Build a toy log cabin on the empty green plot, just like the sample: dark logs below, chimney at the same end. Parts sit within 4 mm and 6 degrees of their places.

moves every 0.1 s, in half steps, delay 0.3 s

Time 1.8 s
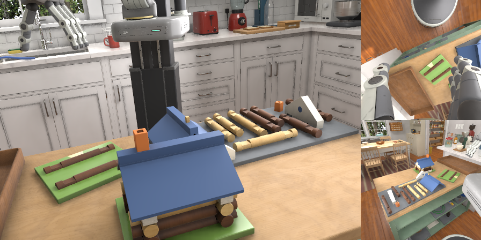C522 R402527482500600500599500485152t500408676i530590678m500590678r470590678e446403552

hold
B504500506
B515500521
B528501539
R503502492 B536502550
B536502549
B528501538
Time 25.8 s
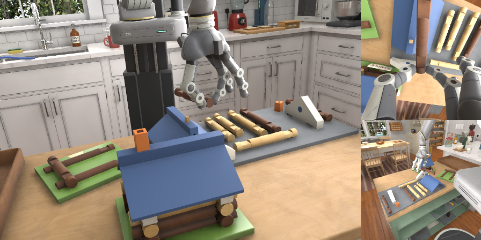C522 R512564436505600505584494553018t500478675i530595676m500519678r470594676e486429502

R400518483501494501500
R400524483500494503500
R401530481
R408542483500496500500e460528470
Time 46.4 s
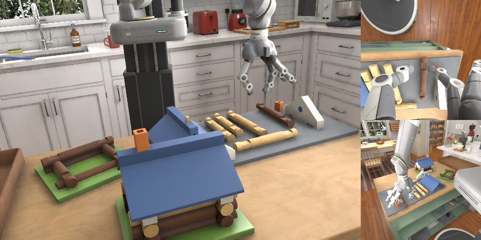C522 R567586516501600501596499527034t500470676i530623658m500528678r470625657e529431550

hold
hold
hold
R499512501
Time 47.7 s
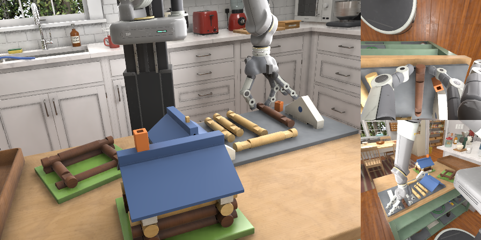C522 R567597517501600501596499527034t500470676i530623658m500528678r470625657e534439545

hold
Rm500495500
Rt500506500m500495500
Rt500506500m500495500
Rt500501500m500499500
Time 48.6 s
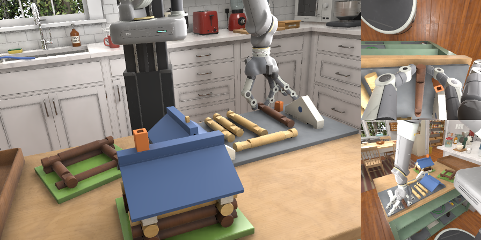C522 R567598517501600501596499527022t500476677i530623658m500522679r470625657e534440545

R500488500i500494504r500492506
R500470500i500495504r500492506
R494446497i500492505r500492505
R487422493500504500500i500492505r500492505
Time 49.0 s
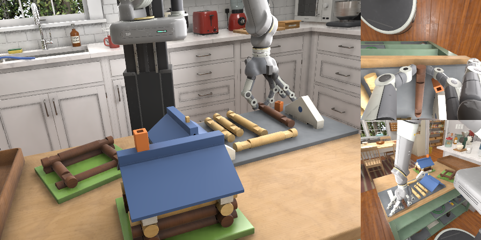C522 R567598517501600501596499528019t500479675i530615666m500521678r470617664e534440545

R473414478499510499500i500495503
R451420464500514500500i500496502r500494503e449442513
R432434449499520501500i500496502r500494503e449452502
R425450442499524501500e452462488
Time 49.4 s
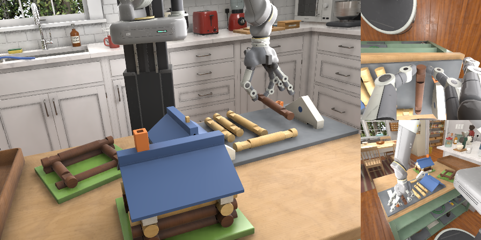C522 R566586516502600501596498526018t500479675i530606671m500521678r470607670e529431548

R418464438499526501500i500496502r500494503e458472479
R416474436499526501500e462478475
R415482435499526501500e467484474
R413486433499526501500i500498501r500497501e469490471
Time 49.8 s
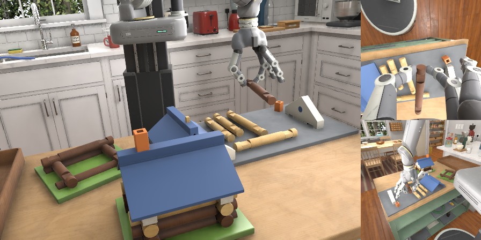C522 R553572506502600500599498512018t500479675i530601674m500521678r470601674e517420548

R415488435499526501500e471494470
R415492435499526501500e475496468
R413494436499526501500e477500464
R412498435499526501500e478504463
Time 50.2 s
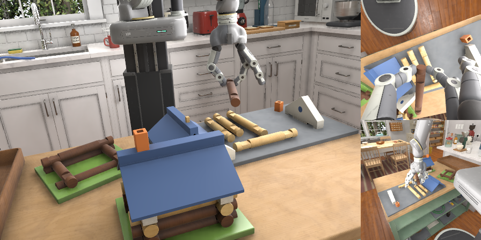C522 R534567491502600499600498492018t500479675i530599675m500521678r470596676e508416541

R412500435499526501500e479508459
R413500433499526501500e481510457
R413502433499526501500e482512456
R412506435499528501500e481516454
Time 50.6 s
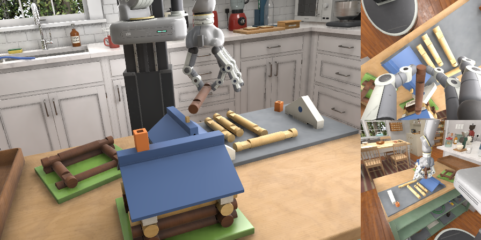C522 R514566477501600498596498472018t500479675i530598675m500521678r470595676e502415533

R415508435497526500500e480520453
R415510435496526501500
R413512433497526503500
R415516435499526501500
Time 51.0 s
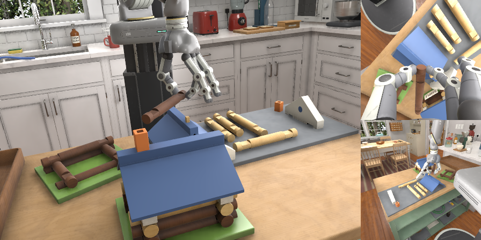C522 R495566462500600497588499453018t500479675i530598675m500521678r470595676e498418523

R416526436499526501500
R419534439499524501500
R429546446497522500500
R443560458497518500500e481556440
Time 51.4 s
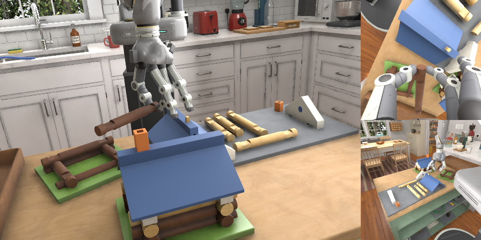C522 R476569447499600497577499436018t500479675i530598675m500521678r470595676e493424511

R461562471499512501500
R483552486
R497532497
R500512503497500500500
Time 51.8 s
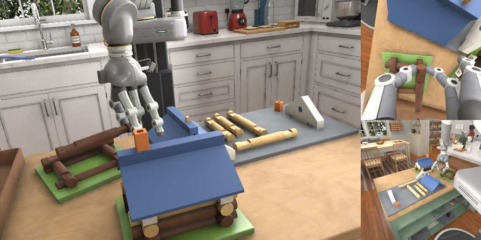C522 R460580435498600497565499424018t500479675i530598675m500521678r470595676e487436496

Rt500525489i500499500m500459478
hold
hold
R500506500501500499500i500498501
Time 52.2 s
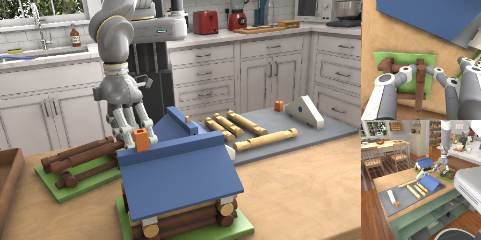C522 R457588433498600496563499422018t500479675i530598675m500521678r470595676e486442492

R499512501503498497500
R497516503
R500516503
R501516501
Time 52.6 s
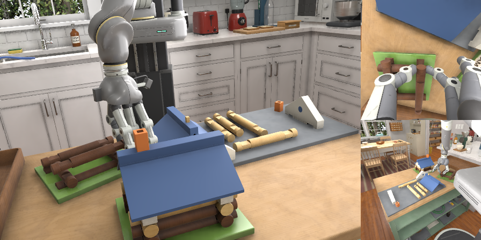C522 R457589434499600497563499422018t500479675i530596676m500520678r470595676e486442491

R501514499
R499512499
R500508500
hold
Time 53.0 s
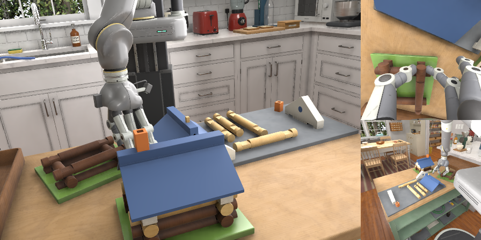C522 R457592434499600498564499423018t500479675i530595677m500520678r470595676e484444489

R500500500
hold
hold
R500500500501500499500t500519493m500468485
Rt500506498m500488496
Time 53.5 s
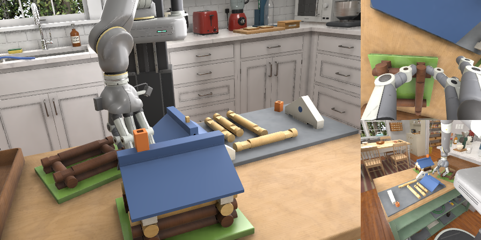C522 R457594434499600497563499423018t500479675i530595677m500520678r470595676e484445488

Rt500499500m500501500
Rt500498500m500502500
Rt500497500m500503500
Rt500496500m500503500
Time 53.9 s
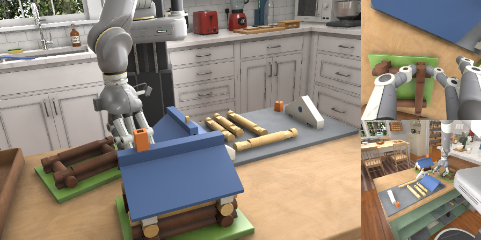C522 R457594434500600498563499423021t500477676i530595677m500521678r470595676e484446488

Rt500494500i500515492m500505500r500514492
Rt500496500i500520488m500503500r500520489
Rt500497500i500521487m500502500r500520488
Ri500516489r500517488
R499498501i500511491r500511491
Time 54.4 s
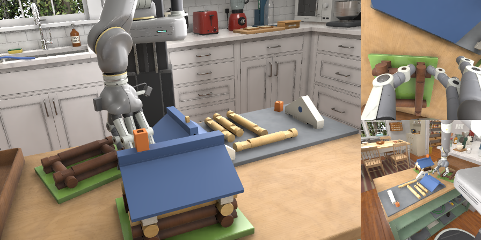C522 R457594434500600498563499423031t500472676i530602673m500526678r470601673e484446488

R499482501i500507494r500508494
R501464501r500504496
R513442507500494500500i500505496e515460533
R522426517499488499500e515444547
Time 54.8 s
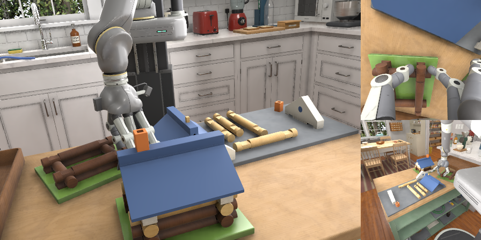C522 R457594434500600498563499423033t500471676i530621660m500527678r470620661e484445488

R542430532499478499500r500505496
R557444545499468499500r500505496
R567460549499464496500
R568474548499464496500
